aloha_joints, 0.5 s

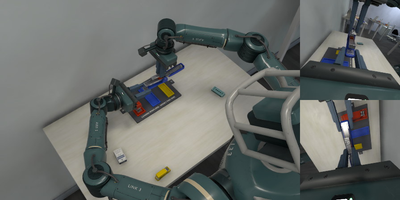R joints 101 11 -89 60 -79 93 -39, 562 -34 184, 1 10 -100, 100 -2 0, 12. L joints 76 34 -88 66 -15 58 -95, 564 40 135, -3 -98 -18, -100 3 1, 28. Torso joints 255. Base. Camera -68 467 1124, 47 -34 -81, -59 -81 -1
[1.329, 0.596, -1.533, 1.156, -0.255, 1.012, -1.650, 0.26, 1.755, 0.187, -1.549, 1.041, -1.383, 1.632, -0.678, 0.11, 0.255, 0.000, 0.000, 0.000]

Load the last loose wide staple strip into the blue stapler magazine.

[1.326, 0.597, -1.531, 1.156, -0.253, 1.014, -1.652, 0.21, 1.749, 0.161, -1.551, 1.016, -1.386, 1.627, -0.687, 0.09, 0.255, 0.000, 0.000, 0.000]
